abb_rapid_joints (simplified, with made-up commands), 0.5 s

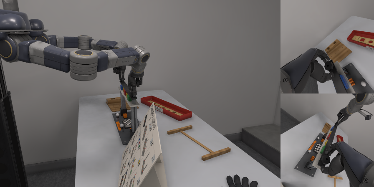R joints 30 80 -84 63 110 -71 -62, 558 -87 1022, 0 0 -100, 2 100 0, 44, tips 15 17 124, 24 76 125, 7 77 126, -10 40 66, -21 39 60. L joints 28 85 -94 71 59 -110 128, 558 261 1023, 0 0 -100, -2 -100 0, 44, tips 15 -17 124, 24 -76 125, 6 -76 125, -10 -40 66, -21 -39 60. Torso joints 659. Base. Camera 338 -1142 1340, 23 93 -29, 97 -24 -2
T_ROB_R: MoveAbsJ [30.5,79.7,-84.0,63.4,109.9,-71.3,-62.2], v10, fine, tool0;
T_ROB_R: g_MoveTo 44.5;
T_ROB_R: Set_thumb [15.5,17.0,124.5];
T_ROB_R: Set_index [23.9,76.4,125.3];
T_ROB_R: Set_middle [6.6,76.6,125.6];
T_ROB_R: Set_ring [-9.8,40.2,66.2];
T_ROB_R: Set_little [-21.1,38.9,59.7];
T_ROB_L: MoveAbsJ [28.0,85.4,-93.8,71.3,58.6,-109.5,128.5], v10, fine, tool0;
T_ROB_L: g_MoveTo 44.2;
T_ROB_L: Set_thumb [15.1,-17.2,124.3];
T_ROB_L: Set_index [24.1,-76.3,125.4];
T_ROB_L: Set_middle [6.1,-76.4,125.3];
T_ROB_L: Set_ring [-9.9,-40.1,66.2];
T_ROB_L: Set_little [-21.1,-38.8,59.7];
Set_torso [659.2];
Set_base [0.0,0.0,0.0];

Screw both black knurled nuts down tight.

T_ROB_R: MoveAbsJ [30.3,79.6,-84.1,63.3,109.8,-71.1,-62.0], v10, fine, tool0;
T_ROB_R: Set_thumb [15.6,16.9,124.5];
T_ROB_R: Set_index [23.6,77.0,125.3];
T_ROB_R: Set_middle [6.6,77.1,125.6];
T_ROB_R: Set_ring [-9.8,40.3,66.2];
T_ROB_R: Set_little [-21.2,39.4,59.3];
T_ROB_L: MoveAbsJ [28.3,85.3,-93.9,71.3,58.4,-109.3,128.2], v10, fine, tool0;
T_ROB_L: g_MoveTo 44.1;
T_ROB_L: Set_thumb [15.0,-17.3,124.3];
T_ROB_L: Set_index [24.1,-77.1,125.3];
T_ROB_L: Set_middle [6.1,-76.5,125.3];
T_ROB_L: Set_ring [-10.0,-40.2,65.7];
T_ROB_L: Set_little [-20.8,-38.8,59.7];
Set_base [0.2,0.2,0.0];
